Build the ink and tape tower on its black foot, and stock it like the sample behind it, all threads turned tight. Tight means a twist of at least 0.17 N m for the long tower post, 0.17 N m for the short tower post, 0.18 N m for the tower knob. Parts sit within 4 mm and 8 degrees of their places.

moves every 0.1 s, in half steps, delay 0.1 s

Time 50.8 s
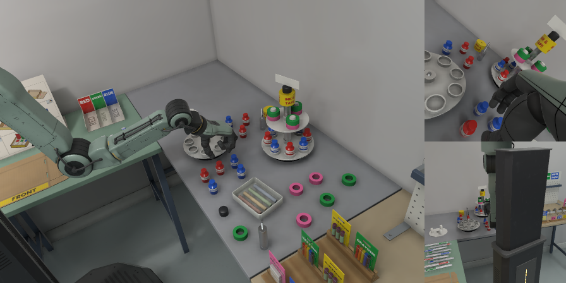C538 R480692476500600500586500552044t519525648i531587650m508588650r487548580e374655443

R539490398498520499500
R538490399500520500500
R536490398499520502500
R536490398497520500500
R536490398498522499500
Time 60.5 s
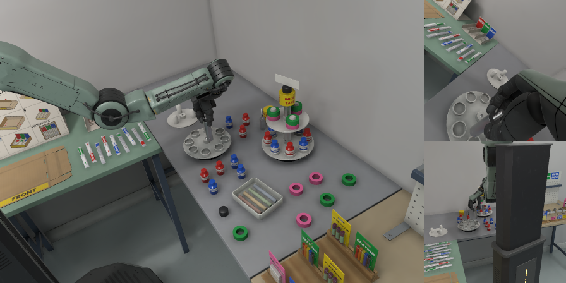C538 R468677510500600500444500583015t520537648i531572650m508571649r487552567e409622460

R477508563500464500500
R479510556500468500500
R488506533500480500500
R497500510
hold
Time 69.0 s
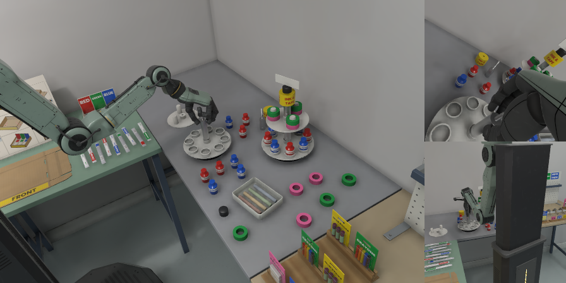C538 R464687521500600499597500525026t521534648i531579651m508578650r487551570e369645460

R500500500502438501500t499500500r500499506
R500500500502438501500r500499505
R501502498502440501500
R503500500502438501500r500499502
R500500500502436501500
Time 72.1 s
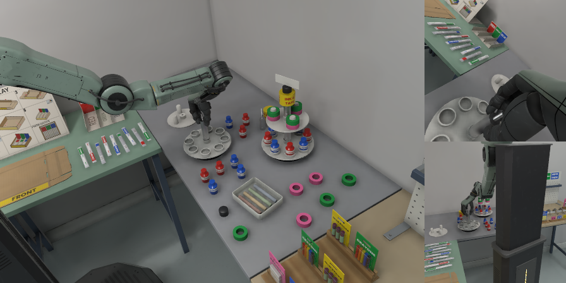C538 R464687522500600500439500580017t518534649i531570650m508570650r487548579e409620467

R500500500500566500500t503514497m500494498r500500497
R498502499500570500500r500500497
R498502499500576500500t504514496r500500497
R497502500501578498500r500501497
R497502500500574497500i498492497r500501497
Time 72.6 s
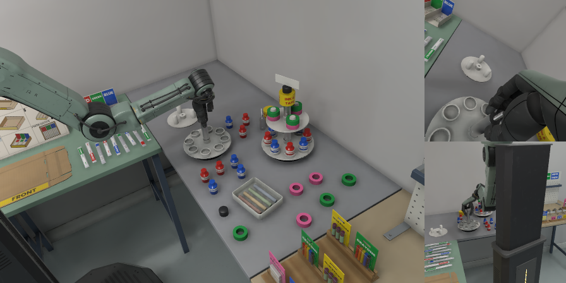C538 R464687521499600500499500600016t517535649i532570651m509570650r487548573e391636459

R497502500498570499500
R497502500500568500500t505514496r500501497
R497502500498564499500
R496502502498562499500
R496502502498562499500t505514497r500502499
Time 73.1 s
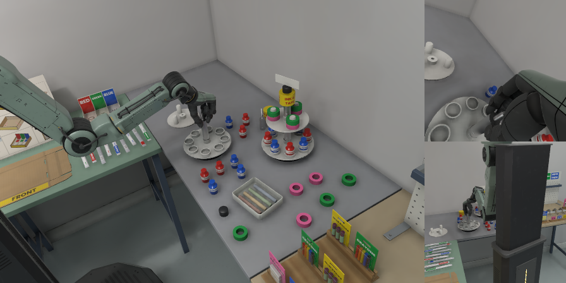C538 R465687521500600500566500575016t518535648i532570650m509570650r487550568e373645456

R496502502498562499500
R496502502497560500500
R495502504497560500500
R495502504497562500500
R495502504499564502500
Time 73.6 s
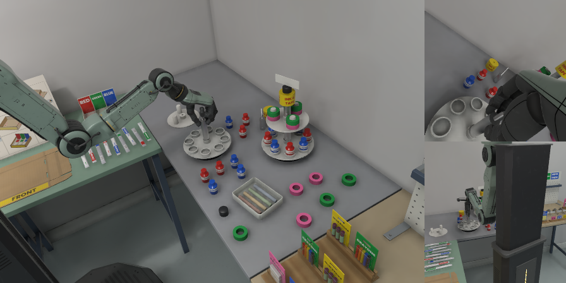C538 R465687521500600500595500532016t518535649i532570650m509570650r487552567e368646458

R497502505499566502500t506513496m499494497
R497502505497568500500
R497502505497572500500
R497502505497576500500
R498502506496578502500
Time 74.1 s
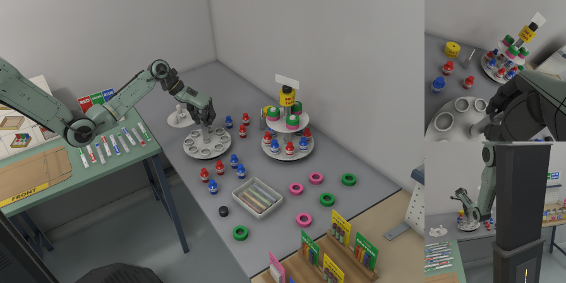C538 R464687521500600501595500469016t519536648i532570650m508571650r487552567e372642468

R498502506498578503500
R498502506499578502500
R498500506499574502500
R498500506498568503500
R498502506498564503500
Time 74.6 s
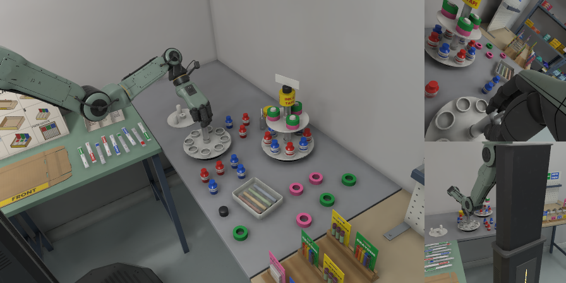C538 R464687521501600501544500410016t520536648i532571650m508571650r487552567e388626487

R499500504499554502500
R499500504500542503500
R499500504500524503500
hold
hold
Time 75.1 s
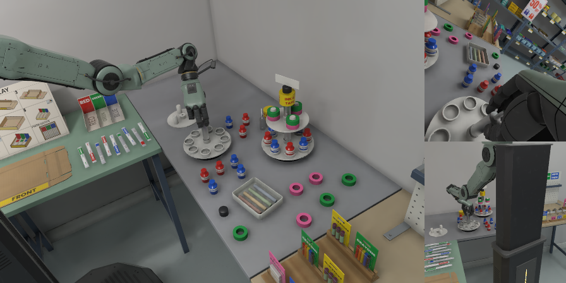C538 R464687521501600500507500400016t520536648i532571651m508571650r487552567e396615493

R500500500500500500500
Rt504512498i497490497
hold
hold
R500500500500500500500
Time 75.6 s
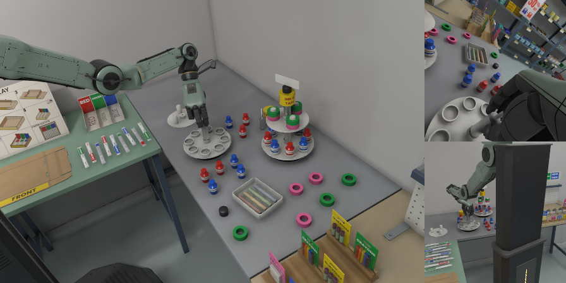C538 R464687521501600500507500400016t520536649i531571651m508570649r487552567e396615493

hold
hold
hold
hold
R500502503499498502500t502507498i499495498m500497499
R501502506500498503500t500501500i500499500m500499500
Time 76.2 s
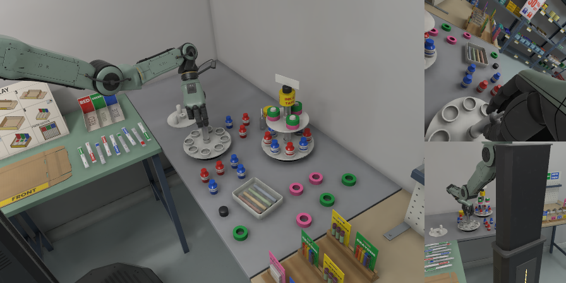C538 R464687521502600500507500400016t520535649i531571651m508570649r487552567e396615492

R499502504500496503500t500499500i500501500m500501500
R500502503499492502500
R500502503500474500500t500499500i499500499m500501499
R500502503500454500500t500498500i499500500
R499500502500442500500t500495500i500504500m500504500
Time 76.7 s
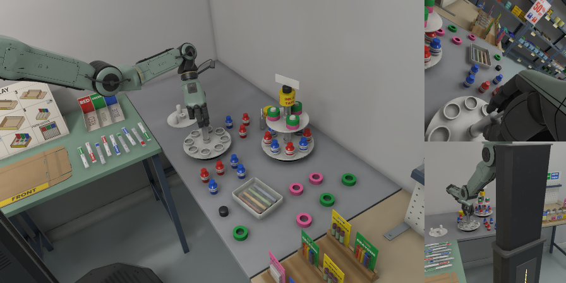C538 R464687521500600500517500401020t520534649i531573651m508573650r487552567e394618491

R499500502500434500500t500497500i500506499m500506500r500498505
R500502500501430498500t499500500i500506499m500506500r500499506
R500502500501424498500t500503500i500503499m500503500r500499506
R500500500500420500500i500499500m501500500r500499506
R500500497500420500500m500499500r500499505
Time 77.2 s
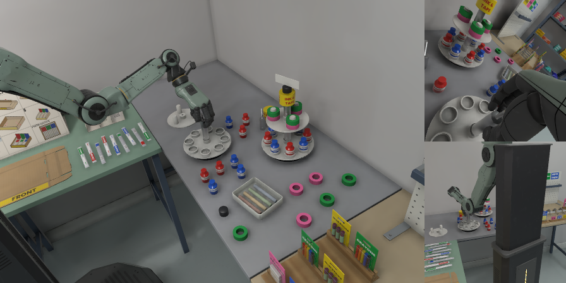C538 R464688522500600500572500430029t520532649i531580650m508580650r487550573e379635479

R500500497503422500500m500499500r500499504
R500502500503426500500
R500502500501430498500r500499502
R500502500501432498500
R501500498503434500500
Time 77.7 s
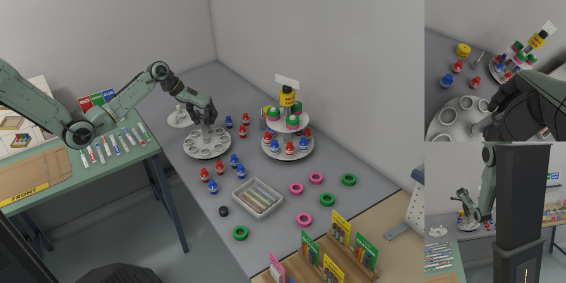C538 R464687522500600499600500495026t520534649i531578650m508579650r487549579e370644464

R501500498502438501500
R501500498502440501500
R500500500502440501500
R500500500502438501500
R500500500502438501500
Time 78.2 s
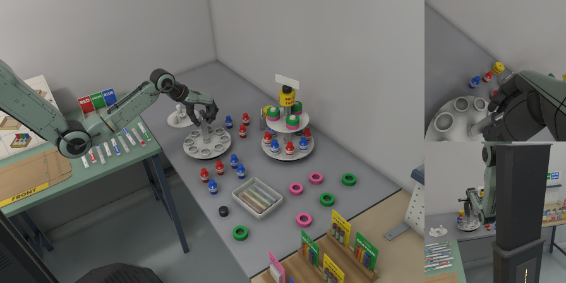C538 R464687521500600499585500553026t520534649i531578650m508579650r487548580e370646457

R501500498502438501500
R501500498502436501500
R502500501502436501500
R502500501500432503500
R501500498500430503500
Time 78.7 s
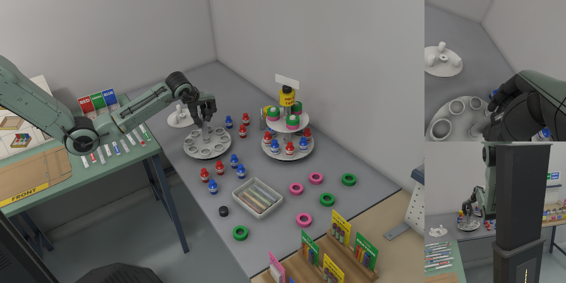C538 R464688521501600499540500592026t520534649i531578650m508579650r487548580e379642456

R501498498502426501500t499500500
R500500500502424501500
R500498500499424502500
R500498500499430502500
R500498500499436502500
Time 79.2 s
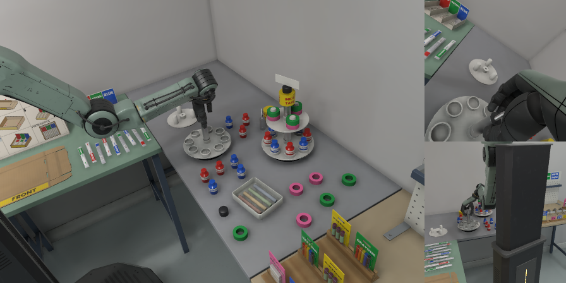C538 R464688521501600500471500596026t519533649i531578650m508579650r487548580e398631461

R500500500499442502500
R500498500499452502500
R500498500500462500500
R498498499500478500500
hold
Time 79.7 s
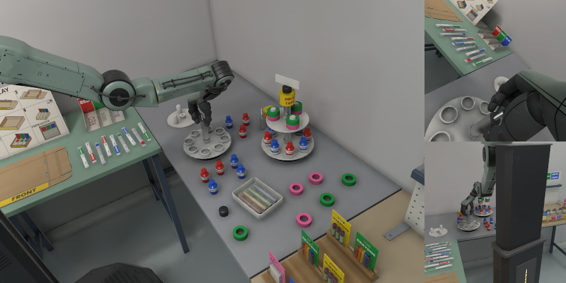C538 R464688521500600500428500570026t519533649i531578650m508579650r487548580e413614470

hold
R500500500
hold
Rt500503500i500498500m500499500
Rt500506500i500494500m500496500
R500500500500502500500t500501500m500495500
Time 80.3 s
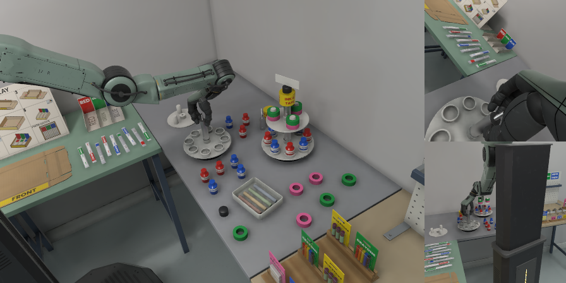C538 R464688521500600500426500568026t519534649i531578650m508578650r487548580e414613470

Ri500494499m500495500
R499500502500502500500i500496500m500495500
Ri500499500m500495500
R500500500500504500500t500503499i500499500m501500500
R500500500500524500500t501508498i499497499m500499499r500500499
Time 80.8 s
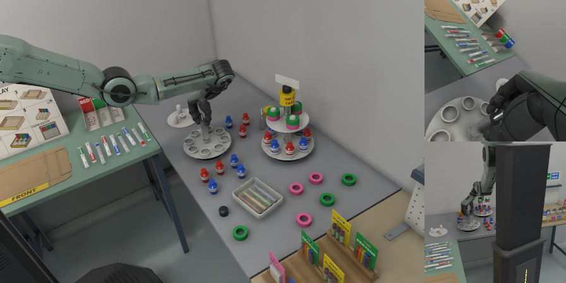C538 R464687521500600500427500569019t519533649i531572650m508571650r487548580e413613470

R501500498500544500500t501512497i499495498m500497498r500500496
R498500499500554500500t501512497m499496498
R497500500500560500500t502512497i499494498m499495498r500500496
R500500500500566500500t503513497i499493498r500500497
R500500500500570500500m500495498r500500497
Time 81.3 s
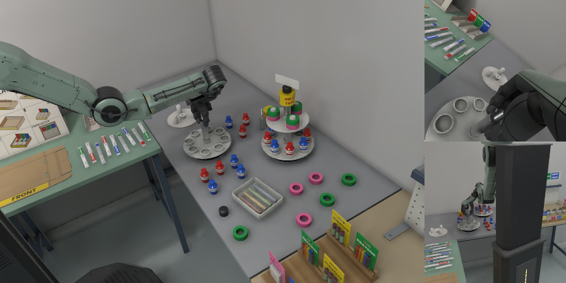C538 R464688521500600500460500592017t518536649i531571650m508572649r487548576e402627463

R499500502501576498500r500500497
R497500500501578498500t503513497r500501497
R497500500498574499500r500501497
R499502502498570499500
R499502502500568500500r500501497
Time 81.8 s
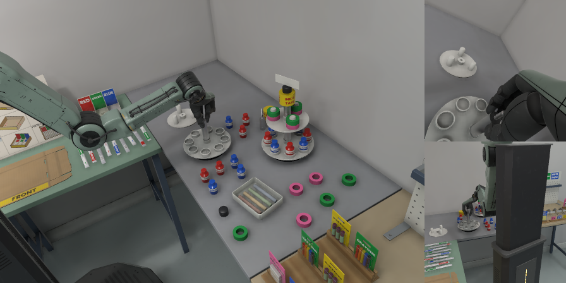C538 R464687521499600500529500596016t518536649i531571650m508572650r487549571e383641457

R499500502500566500500
R499500502498564499500
R498502503498562499500t504513497r499502499
R498502503498560499500
R498502503498560499500
